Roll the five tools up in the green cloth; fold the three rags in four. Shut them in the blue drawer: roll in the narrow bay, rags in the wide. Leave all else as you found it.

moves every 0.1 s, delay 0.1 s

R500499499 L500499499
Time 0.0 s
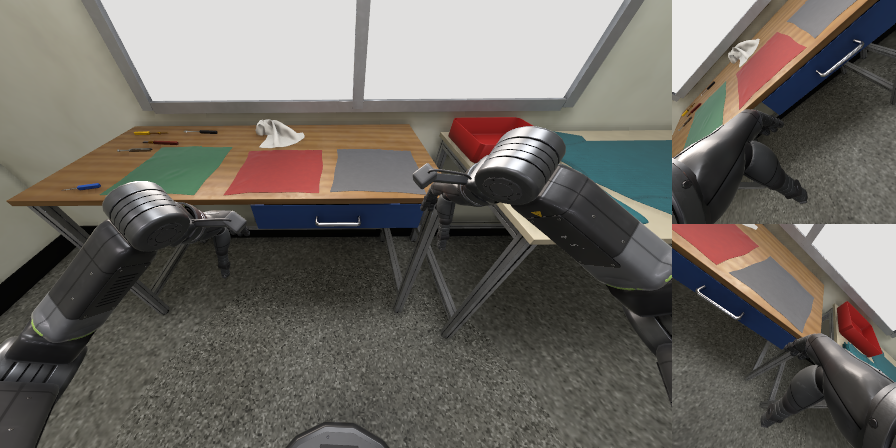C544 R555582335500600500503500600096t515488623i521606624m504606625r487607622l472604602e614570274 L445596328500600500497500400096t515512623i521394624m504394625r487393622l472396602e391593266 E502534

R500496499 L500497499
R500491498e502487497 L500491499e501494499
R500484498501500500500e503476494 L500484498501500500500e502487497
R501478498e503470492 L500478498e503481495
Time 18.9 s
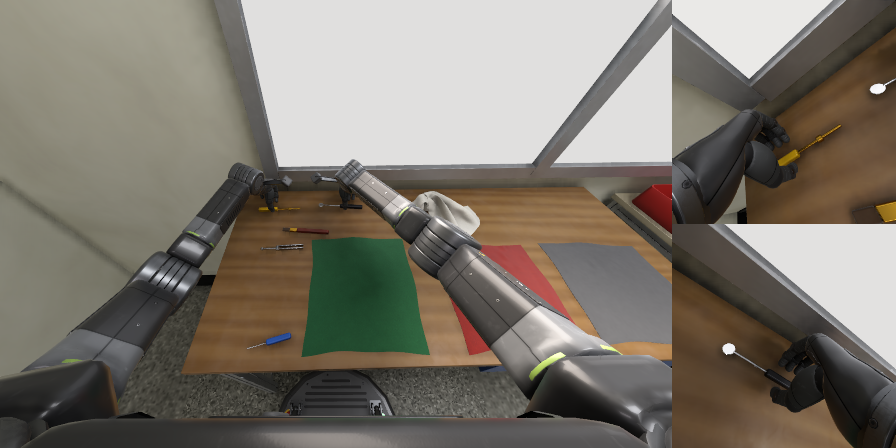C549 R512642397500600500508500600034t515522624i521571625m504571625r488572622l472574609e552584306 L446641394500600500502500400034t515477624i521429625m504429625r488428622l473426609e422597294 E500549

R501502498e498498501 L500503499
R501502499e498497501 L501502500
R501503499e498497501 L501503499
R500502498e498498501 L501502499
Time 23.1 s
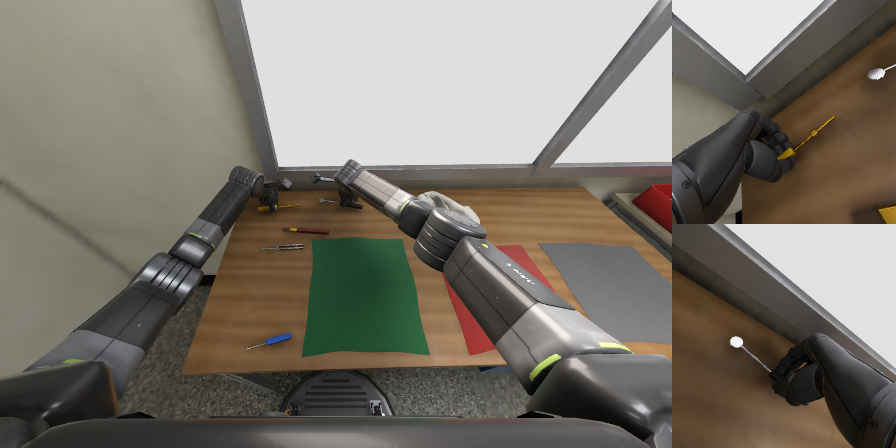C550 R511640397500600500509500600009t516533624i521557626m504556625r487553622l473552609e554580307 L445642394500600500502500400009t516467624i521443626m504444625r487447622l473447609e423597294 E500549

R506477474500497500500 L503476495
R508487465500497501500t499518494r500497498 L505478490500501501500t499483494
R508495461499496501500 L506483484
R508498460499496500500e533507490 L506489479500502500500
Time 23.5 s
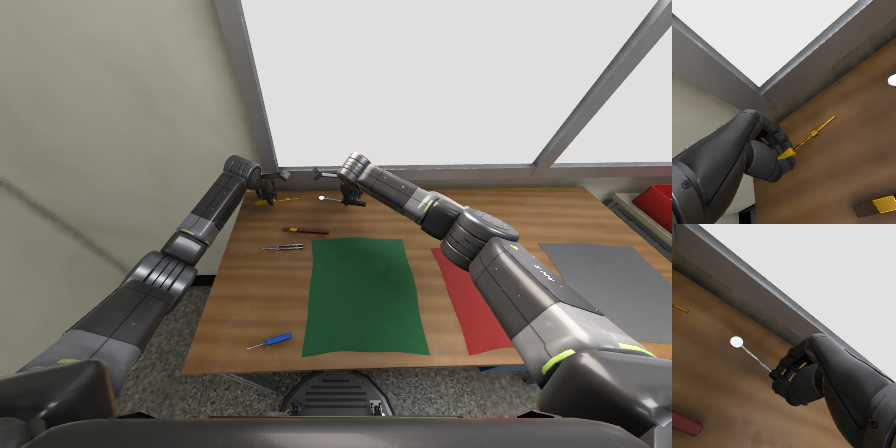C550 R512631387500600501505499600009t516533624i521557626m504556625r487553622l473552609e569581306 L446633392500600500502500400009t516467624i521443626m504444625r487446622l473447609e420596294 E500549

R507499460499496500500 L506493477
R508499460499496500500 L506496477499502500500
R508500460499496500500 L507498476499503500500r501504498
R508499460499496500500 L507498476
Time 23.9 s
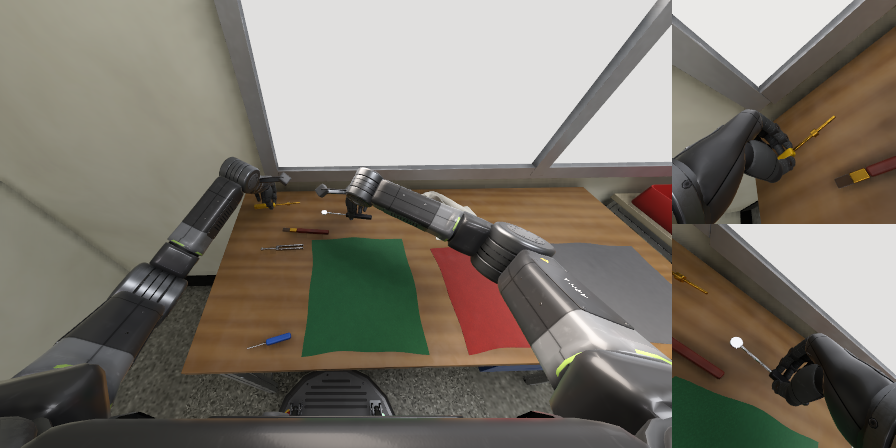C549 R516630371500600501500499600009t516533624i521557626m504555625r487553622l473552609e583585302 L448630383500600500499500400009t515467624i521443626m504444625r487446622l473447609e415599289 E500549

R508500460499496500500t498517494m501496499r501498499 L507498476500502500500
R507500460499496500500e522502488 L507498476500502500500
R507499460500496500500e521501488 L507498476500502500500
R508499460500496500500e520502487 L507497477499502500500
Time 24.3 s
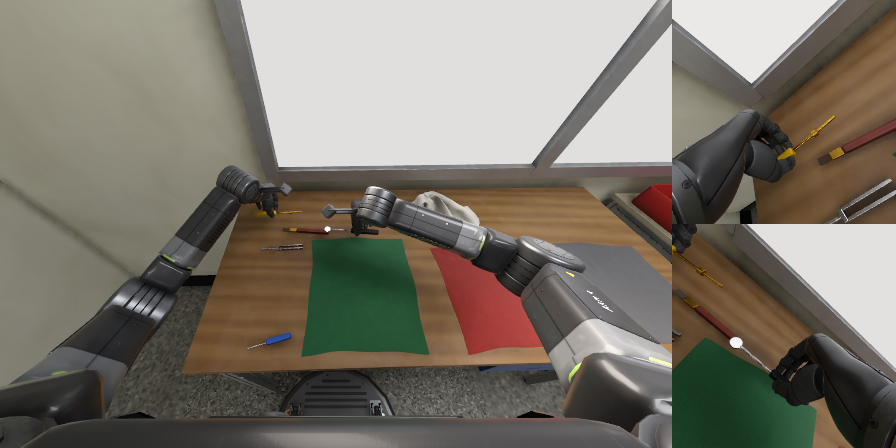C549 R519630354500600500494500600009t516533624i521557626m504556625r487553622l473552609e593587296 L451630373500600501496501400009t515467624i521443626m504444625r488447622l473447609e411603283 E500549

R508500460499497500500e518503487 L507498477499502500500
R507499460499496500500 L507498476500502500500
R507501461499496500500 L507498476500502500500
R507504462500496500500 L506498476500502500500
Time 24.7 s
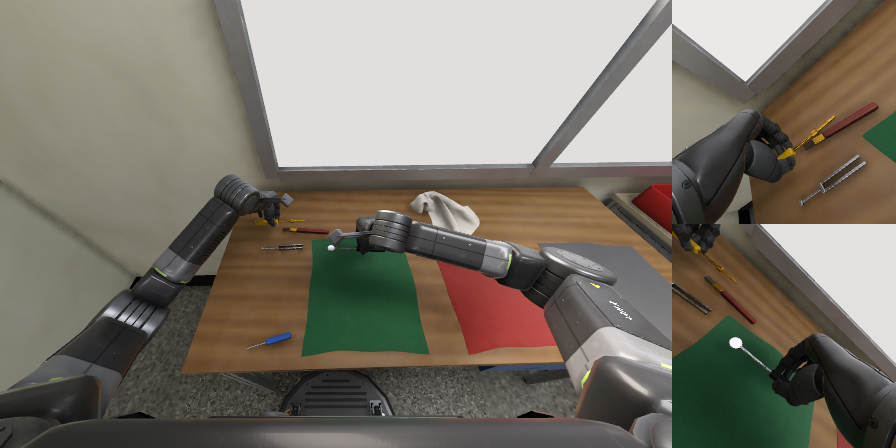C549 R522630335499600500487499599009t516533624i521557626m504556625r488554622l473552609e603589289 L454629362499600501493501400009t515467624i521443626m504444625r488447622l473447609e407606277 E500549

R506511468500497500500 L506498479500502500500
R504518481 L505498482499502500500
R502520492 L504498485
R500517497499500499500 L503499489
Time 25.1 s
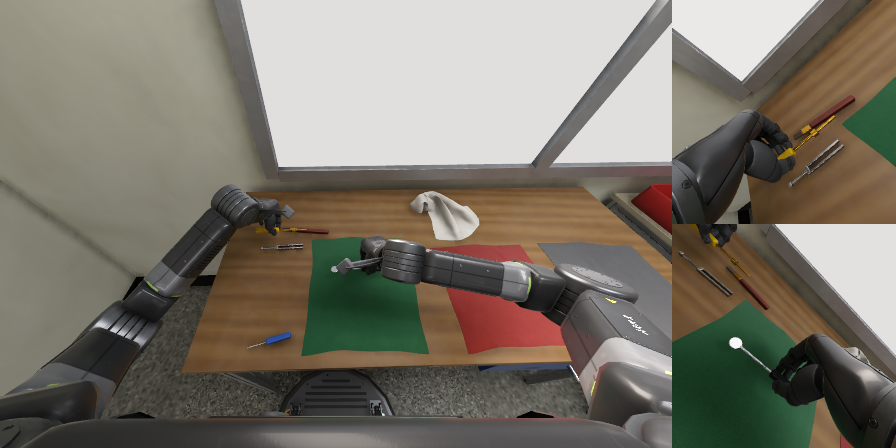C549 R524634325499600501484499599009t516533624i521557626m504556625r488554622l473552609e606591284 L456629355499600500490500400009t515467624i521443626m504444625r488447622l473447609e405607275 E500549

R500511499e499501500 L502499493t498483494m500503499
L501499496500501500500
hold
R500499499
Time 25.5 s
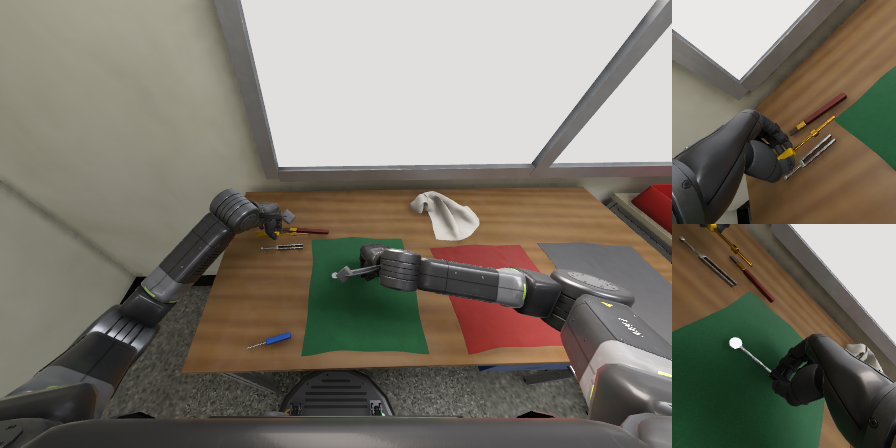C549 R524640324500600500484500599009t516533624i521557626m504556625r488554622l473552609e606592283 L457629352500600500490500401009t515467624i521443626m504444625r488447622l473447609e405607273 E500549

hold
R500501499
R500503500
R500506501
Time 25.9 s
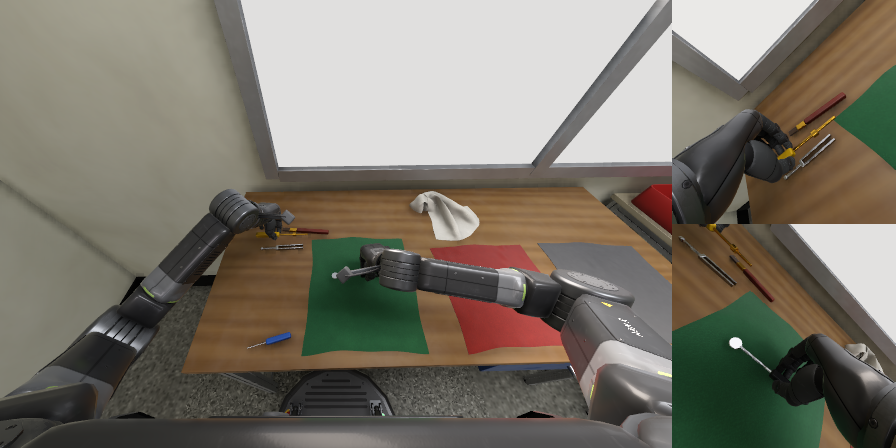C549 R524640324500600500484500599009t516533624i521557626m504556625r488554622l473552609e606593283 L457629352500600500489500401009t515467624i521443626m504444625r488447622l473447609e405607273 E500549

R500509501
R500510500
R500508500
R500504501t497517494m500495497
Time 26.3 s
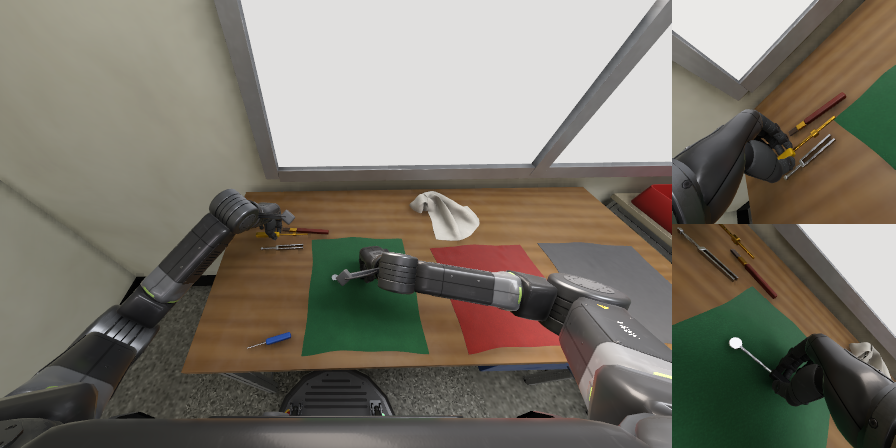C549 R524645325500600500484500599009t516533624i521557626m504556625r488554622l473552609e606594282 L457629352500600500489500401009t515467624i521443626m504444625r488447622l473447609e405607273 E500549

R500501500
hold
hold
hold
Rt499509497i500495498m500498499r500499499 Lt498483495i500510497
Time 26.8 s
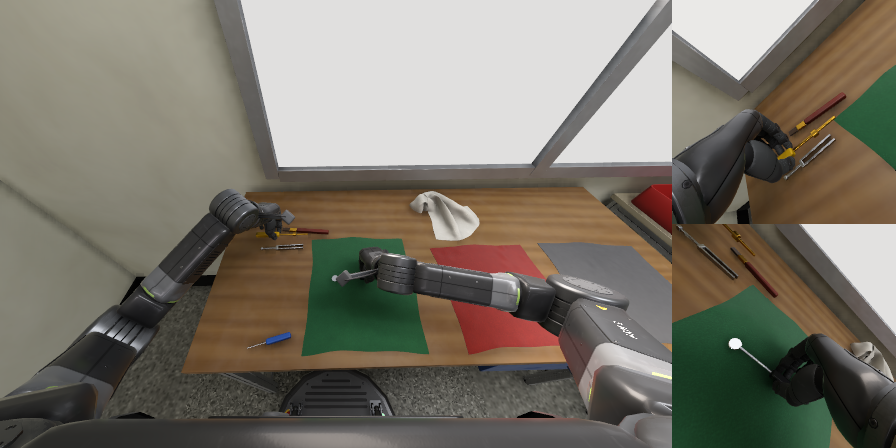C549 R524645325500600500484500599009t515533624i521557626m504556625r487554622l473552609e606595282 L457629352500600500489500401009t515467624i521443626m504444625r488447622l473447609e405607273 E500549

Rt501500500i500499500m500499500r500499500
Rt500499500i500501500m500501500r500501500l500501500
Rt500499500i500502500m500502500r500502500l500502500
Rt499499500i500502500m500503500r500503500l500503500
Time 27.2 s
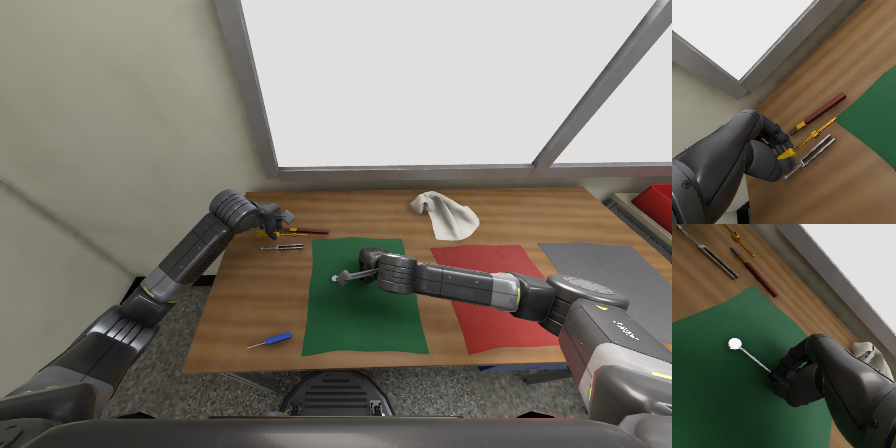C549 R524645325500600500484500599012t516530625i521558626m504556625r487554622l473552609e606595282 L457629352500600500489500401009t515468625i522443626m504444625r488446622l473447609e405607273 E500549

Rt499498500i500503500m500503500r500503500l500504500
Rt499494500i500509500m500509500r500508499l500509500
Rt500496500r500509499l500513500
Ri500505499r500509500
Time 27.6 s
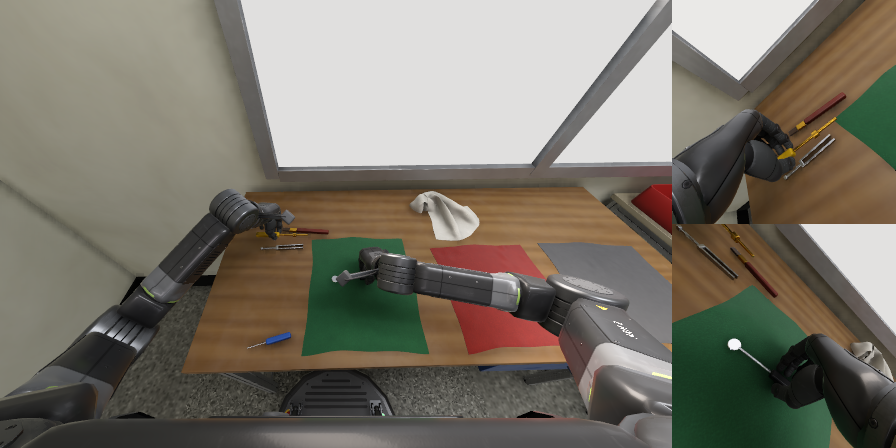C549 R524645325500600500484500599022t515527625i521564626m504563625r487561621l473560609e606595282 L457629352500600500489500401009t515468625i522443626m504444625r488446622l473447609e405607273 E500549

Rl500508500
Rt500501500m500501500
hold
hold
hold
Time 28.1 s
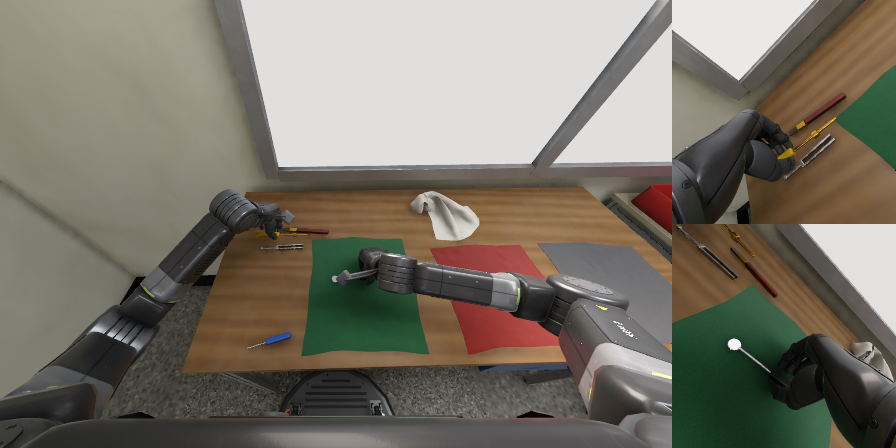C549 R524645325500600500484500599026t515526625i521567625m504567625r487567622l473570609e606595282 L457629352500600500489500401009t515468625i522443626m504444625r488446622l473447609e405607273 E500549

R500492499
R500484499
R501474500
R506469500501501500500
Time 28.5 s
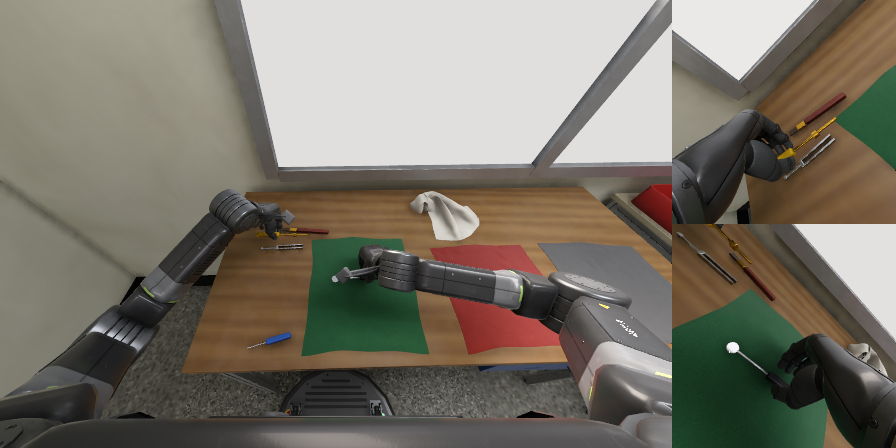C549 R524641325500600500484500599026t515526625i521567625m504567625r487567622l473570609e606594283 L457629352500600500489500401009t515468625i522443626m504444625r488446622l473447609e405607273 E500549

R519468502501502500500e517480499
R533472504500502500500 L501499499
R544478506500503500500 L506499498
R548485506500504500500 L511499496
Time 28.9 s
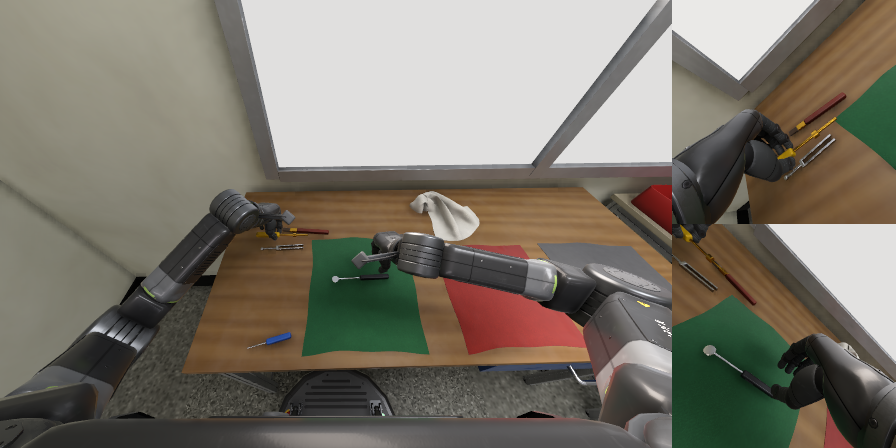C549 R537628327500600501488499599026t515527625i521567625m504567625r487567622l473570609e616584279 L458629352500600500489500401009t515468625i522443626m504444625r488446622l473447609e405608273 E500549

R551487507500504500500 L517499494e506502504
R551488507500504500500 L522500492
R550488507500504500500 L528501490
R549489507500504500500 L533501489
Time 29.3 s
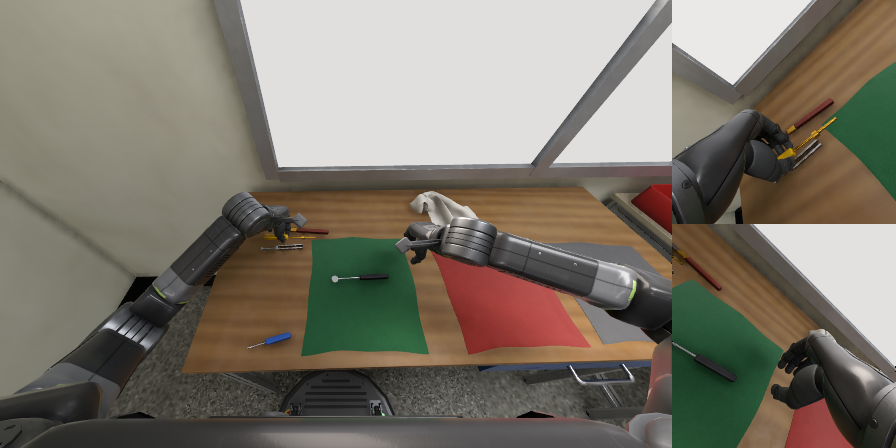C549 R558623331500600501494499600026t515527625i521567625m504567625r487567622l473570609e629573266 L467630349500600500489500401009t515468625i522443626m504444625r488446622l473447609e410609275 E500549

R549488507500504500500 L534501489
R548488507500504500500 L534501488
R542489506500504500500 L534502488
R535491505500503500500 L534502488
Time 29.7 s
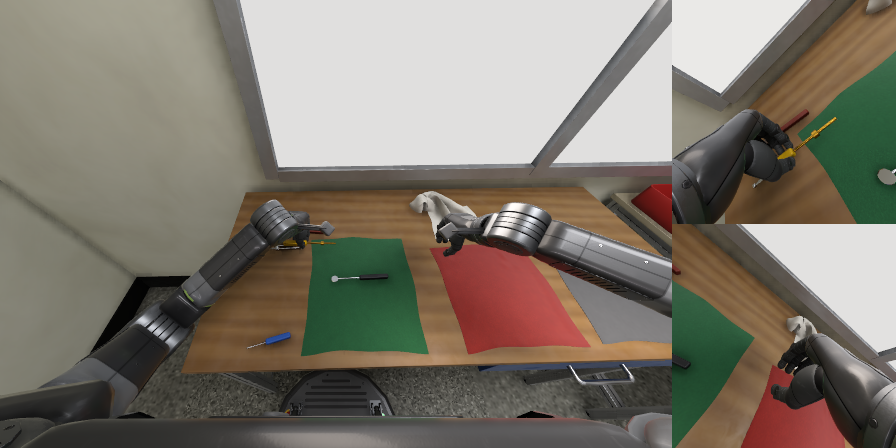C549 R576619333500600501499499600026t515527625i521567625m504567625r487567622l473570609e634566256 L480630344499600500489500401009t515468625i522443626m504444625r488446622l473447609e417612277 E500549

R525493503500502500500 L534501489500500499500
R518495502 L534501488
R509497501 L534502488
L534502488e526502505
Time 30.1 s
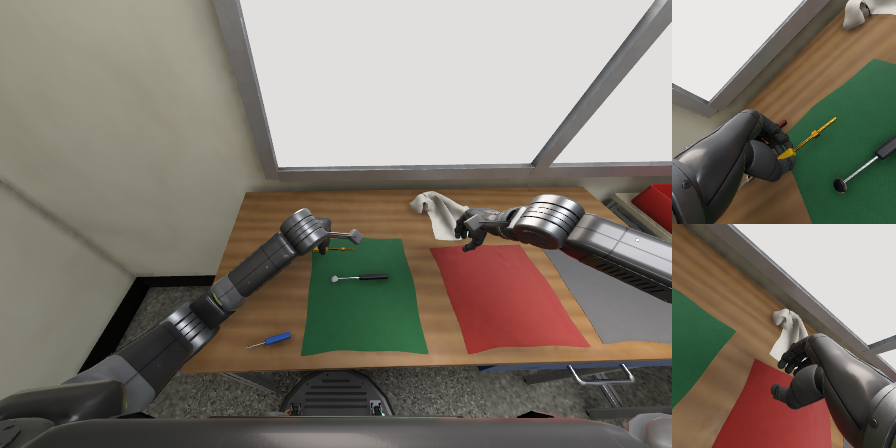C549 R587617335499600500502500600026t515527625i521567625m504567625r487567622l473570609e637561250 L495631340500600500489500401009t515468625i522443626m504444625r488446622l473447609e428615279 E500549

L534502489e526501505
R498499500 L532504489e526502503
L530511490
L525517491
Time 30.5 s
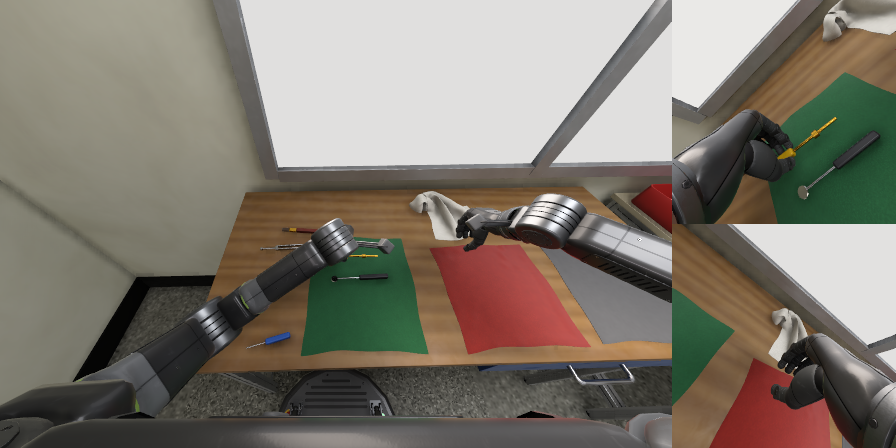C549 R587617335499600500501500600026t515527625i521567625m504567625r487567622l473570609e637560249 L510633335500600500489500401009t515468625i522443626m504444625r488446622l473447609e439616281 E500549

L515521494
L505522497
L499519499
L498514500
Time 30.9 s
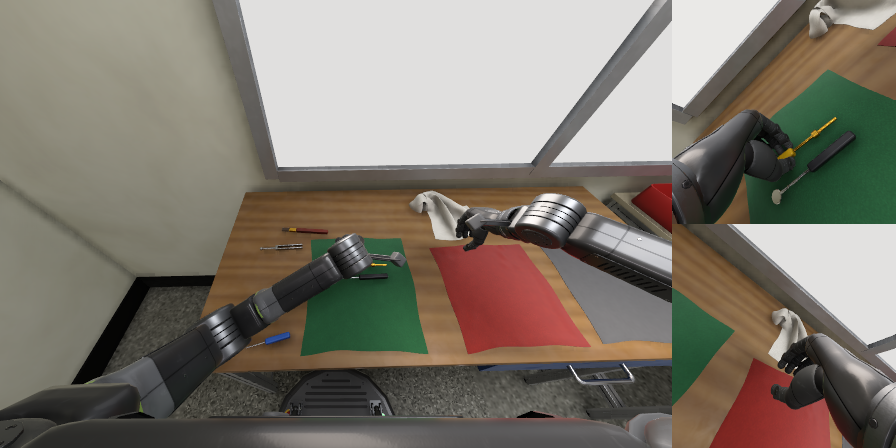C549 R587616335499600500501500600026t515527625i521567625m504567625r487567622l473570609e637561250 L515642333500600500489500401009t515468625i522443626m504444625r488446622l473447609e444618278 E500549

L499507500t498482493m501503499r500504498
hold
hold
hold
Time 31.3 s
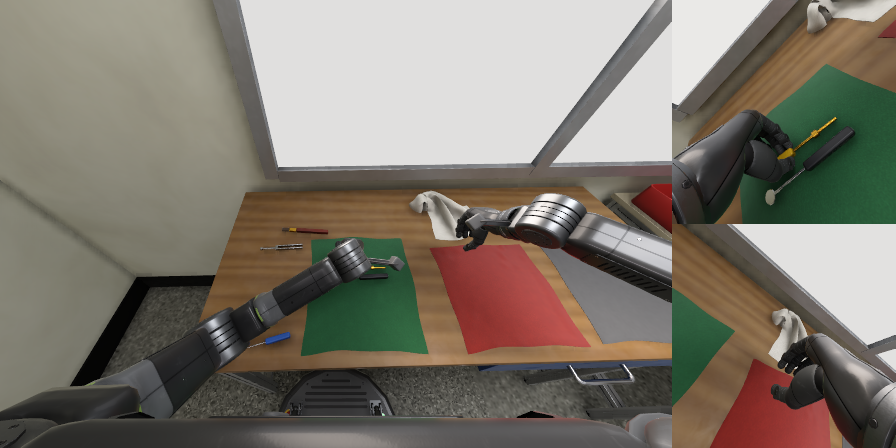C549 R587616335499600500501500600026t515527625i521567625m504567625r487567622l473570609e637561250 L516645333500600500489500401009t515467624i522443626m504444625r487446622l473447609e443619276 E500549

hold
hold
R498499500 L498499500
hold
L498499500
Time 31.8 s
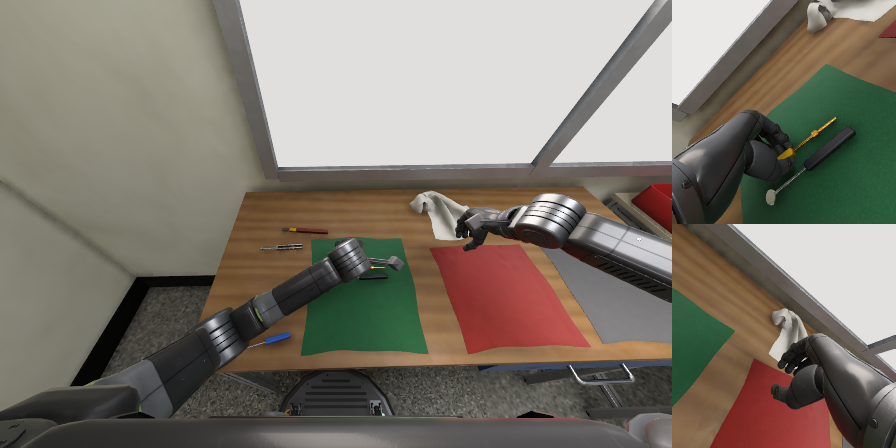C549 R586616335499600500501500600026t515527625i521567625m504567625r487567622l473570609e637561250 L515645333500600500489500401009t515467624i522443626m504444625r487446622l473447609e443619276 E500549

hold
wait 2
Lt499491497i499505498m500502499r500502499
Lt499500500i500501500m500501500r500501500
Lt500501500i500499500m500499500r500499500l500499500
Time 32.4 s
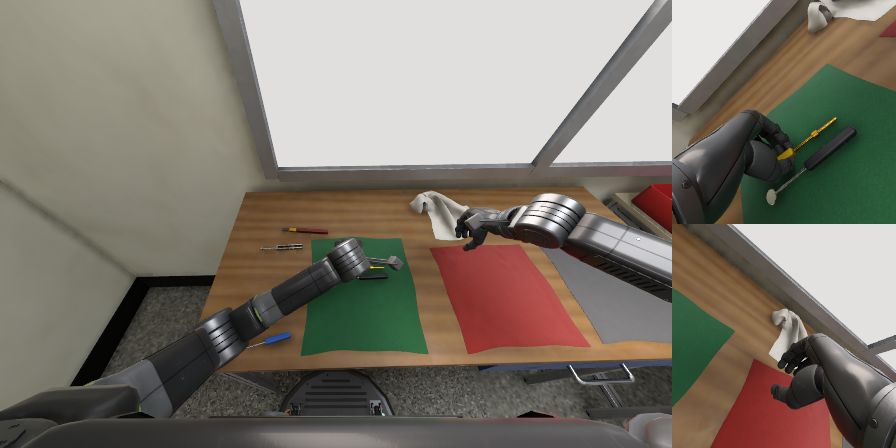C549 R586616335499600500501500600026t515527625i521567625m504567625r487567622l473570609e637561250 L515645333500600500489500401010t515468624i521443626m504444625r487446622l473447609e443619276 E500549

Lt500501500i500498500m500498500r500498500l500498500
Lt500501500i500497500m500497500r500497500l500497500
Lt500502500i500497500m500497500r500497500l500496500
Lt500506500i500492500m500492500r501492499l500490500
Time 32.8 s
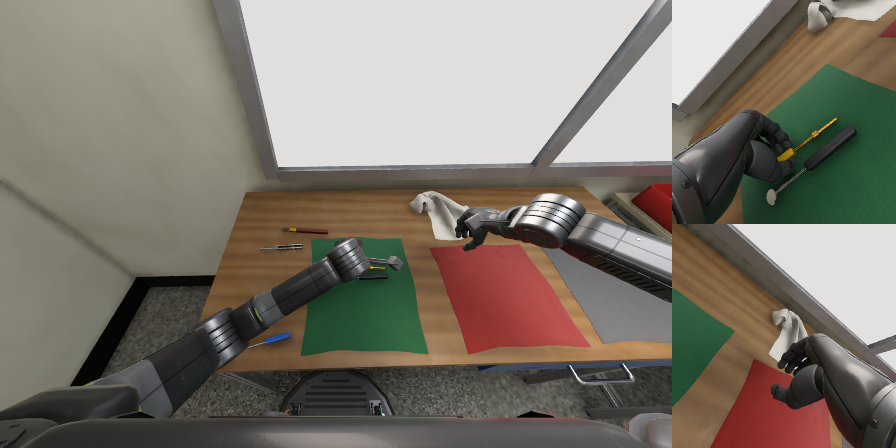C549 R586616335499600500501500600026t515527625i521567625m504567625r487567622l473570609e637561250 L515645333500600500489500401015t515470624i522440626m504441625r487443622l473444609e443619276 E500549

Lt500504500i500493499r501492499
L499500500t500501500i500496499r500492500l500493500
Ll500494500
Li499500500
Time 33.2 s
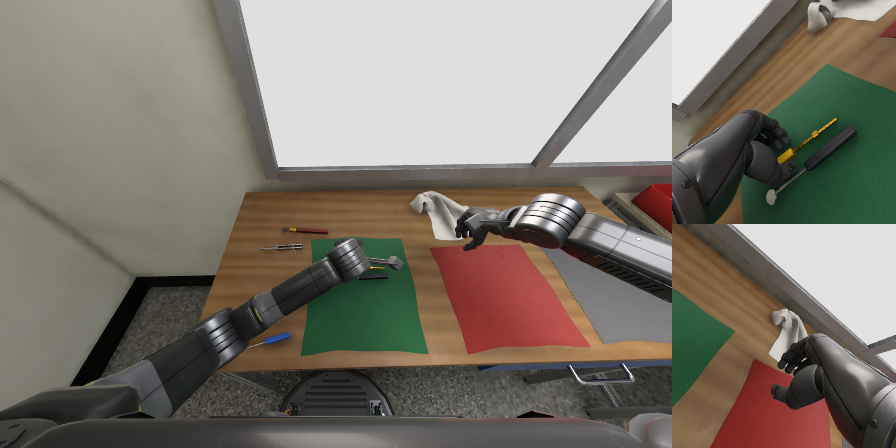C549 R586616335499600500501500600026t515527625i521567625m504567625r487567622l473570609e637561250 L515645333500600500489500401025t515474624i522434625m504434625r488434622l473435609e443619276 E500549

hold
hold
L499494500t500502500i500497500m500497500r500497500l500496500
L499488500
L499481500t500502500
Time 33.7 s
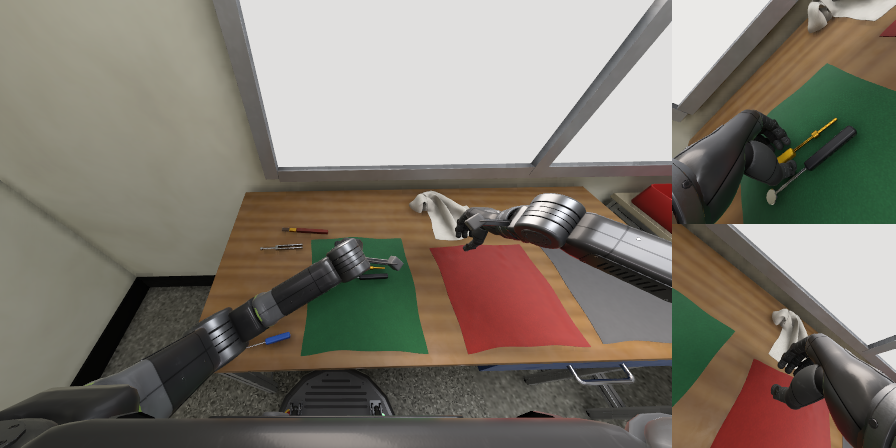C549 R586616335499600500501500600026t515527625i521567625m504567625r487567622l473570609e637561250 L515645333500600500489500401025t515473624i521433625m504433625r487432622l473431609e443619276 E500549

L498477501
L492476507
L484479514500501500500e491490513
L477487521500502500500
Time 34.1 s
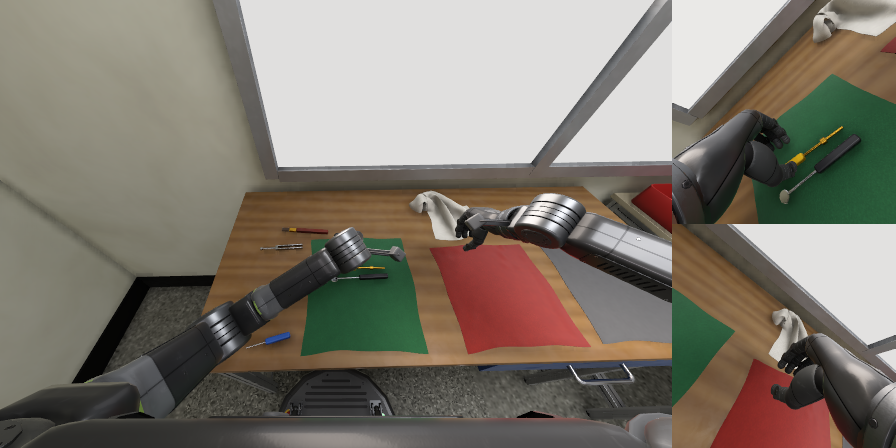C549 R586616335499600500501500600026t515527625i521567625m504567625r487567622l473570609e637561250 L514636335500600500489500401029t515475624i521431625m504431625r487430622l473428609e444617279 E500549

L473495525
L472499526500501500500
L473499525500502500500
L473499525
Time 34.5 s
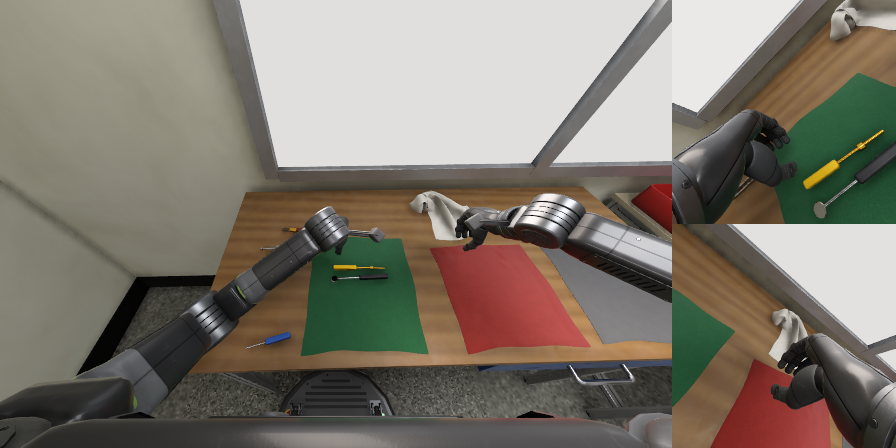C549 R586616335499600500501500600026t515527625i521567625m504567625r487567622l473570609e637561250 L504633344500600500487500401029t515475624i521431625m504431625r487430622l473428609e436614283 E500549

L473500525501501500500
L473499525501501500500
L473499525500502500500
L472499525
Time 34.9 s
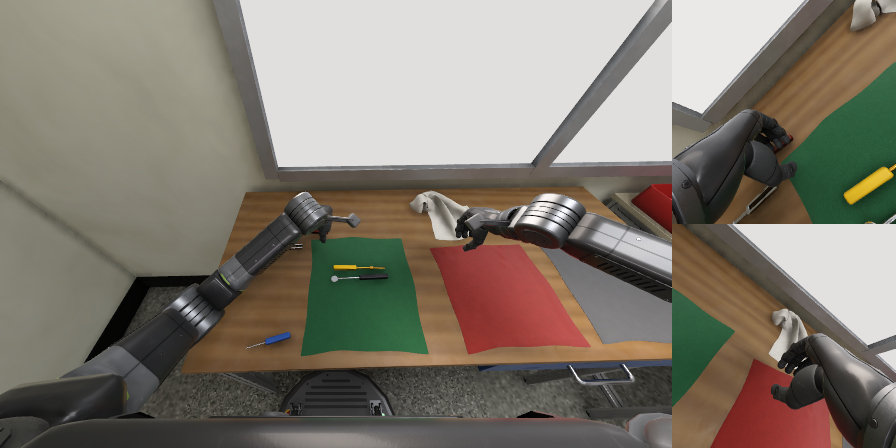C549 R586617335499600500501500600026t515527625i521567625m504567625r487567622l473570609e637561250 L493633356500600500485500401029t515475624i521431625m504431625r487430622l473428609e429611285 E500549

L473501524500501500500
L476508521501501500500
L481516517501501500500
L488522510
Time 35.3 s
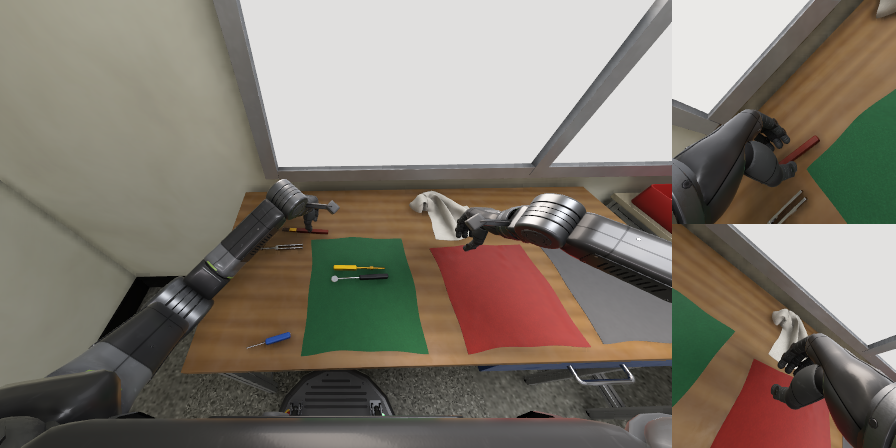C549 R587617335499600500501500600026t515527625i521567625m504567625r487567622l473570609e637561249 L481636367500600500482500402029t515475624i521431625m504431625r487430622l473428609e424607286 E500549

L495522503
L499519499
L500513499
L500506499
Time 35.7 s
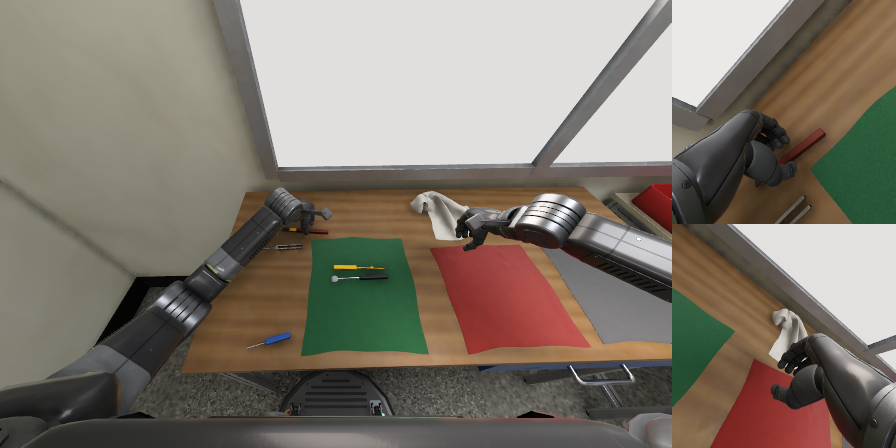C549 R587617335499600500501500600026t515527625i521567625m504567625r487567622l473570609e637561249 L479644369500600500482500402029t515475624i521431625m504431625r487430622l473428609e425609285 E500549

L499501499
hold
hold
L499499499t500497500i500502500m500503500r500504500l500502500
Lt500494500i500505500m500505500r500506500l500505500
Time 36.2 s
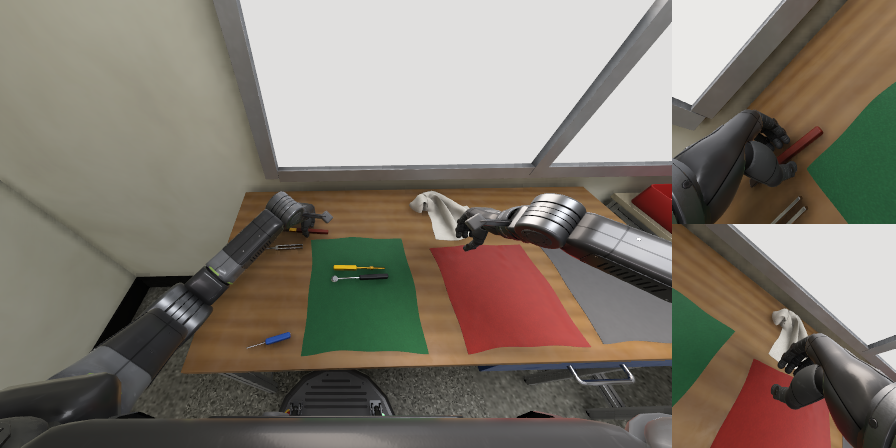C549 R587617335499600500501500600026t515527625i521567625m504567625r487567622l473570609e637561250 L479646369500600500482500402029t515475624i521431625m504431625r487430622l473428609e425609284 E500549

Lm500505500r500506500
Lt500495500i500505500m500505500r500506500l500505500
Lt500496500i500505500m500505500r500506500l500505500
Lt500496500i500505500m500505500r500506500l500506500
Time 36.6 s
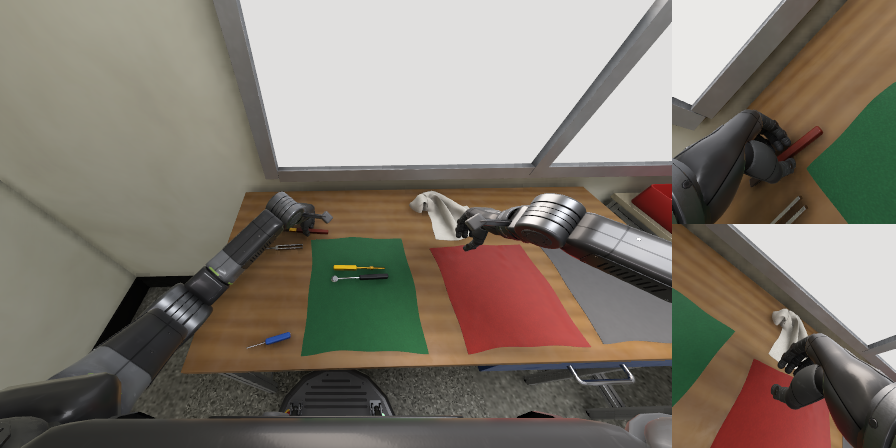C549 R587617335499600500501500600026t515527625i521567625m504567625r487567622l473570609e637561250 L479646369500600500482500402018t515469624i521436625m504436625r487437622l472433609e425610284 E500549

Lt500496500i500505500m500505500r500506500l500506500
Lt500498500m500505500r500506500l500506500
Li500501500m500501500r500504499l500505500
Lt501492498i500503499m500501499
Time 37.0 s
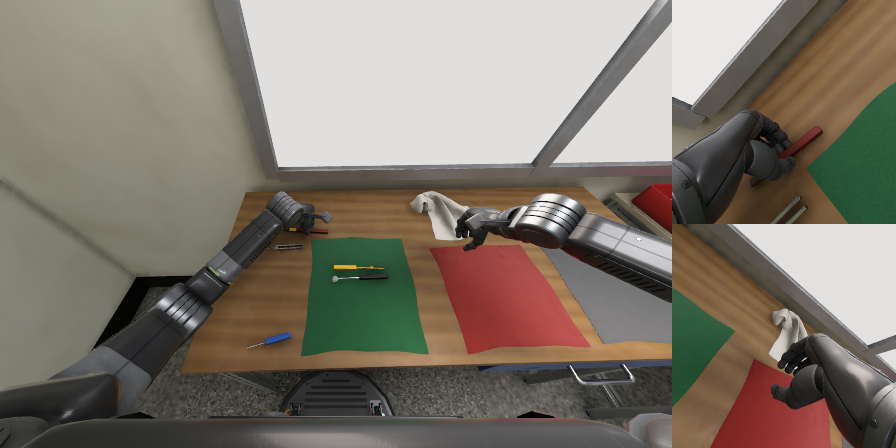C549 R587617335499600500501500600026t515527625i521567625m504567625r487567622l473570609e637561250 L479646369500600500482500402011t515467625i521440626m504442626r487444622l472441610e425609284 E500549

Lt501486495i500505498m500501498
Lt501483494i500508497m500503498
Lt501485495
Li499510497m500504499r501502499l500501500
